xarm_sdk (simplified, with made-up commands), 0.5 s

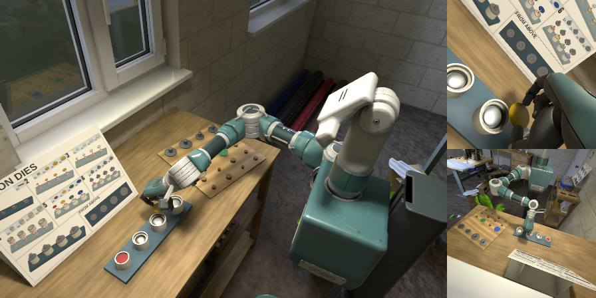R 547 27 79, -2 -7 -100, 99 12 -3, 20, tips 17 22 107, 17 70 108, 6 45 64, -10 42 57, -21 41 52. Base. Camera 118 525 889, 30 -70 -65, -90 -44 6
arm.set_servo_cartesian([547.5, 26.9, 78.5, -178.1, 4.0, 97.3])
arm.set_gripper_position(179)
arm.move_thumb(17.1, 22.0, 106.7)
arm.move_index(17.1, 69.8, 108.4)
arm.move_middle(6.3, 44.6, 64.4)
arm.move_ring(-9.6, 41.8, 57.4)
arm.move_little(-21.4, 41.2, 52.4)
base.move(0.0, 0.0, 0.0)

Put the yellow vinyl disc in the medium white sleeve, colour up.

arm.set_servo_cartesian([546.4, 128.9, 72.1, -180.0, -0.5, 110.7])
arm.set_gripper_position(48)
arm.move_thumb(17.2, 24.6, 105.4)
arm.move_index(17.9, 64.5, 106.6)
arm.move_ring(-9.7, 41.9, 57.1)
arm.move_little(-20.7, 40.4, 53.1)
